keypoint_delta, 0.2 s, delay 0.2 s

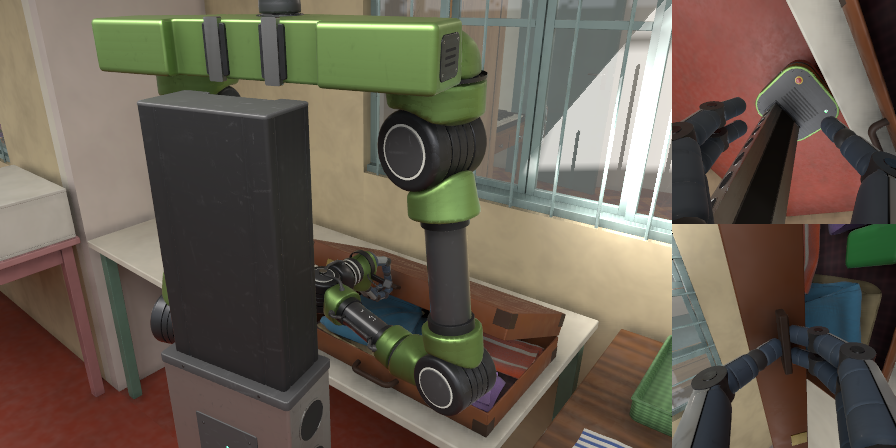R 105 654 1175, 53 60 60, -40 80 -45, 2, tips 0 -9 142, 12 11 145, -12 11 145. L -140 746 1209, -17 98 -11, 97 18 17, 69, tips 0 44 145, 12 -43 147, -12 -42 146. Base. Camera 1699, -1 39 92, 100 2 0

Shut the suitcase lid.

R485537486502491503507485508t500511496i500484492m500486494 L500500500504501501495499500t500500500i500500500m500499500 B500500500
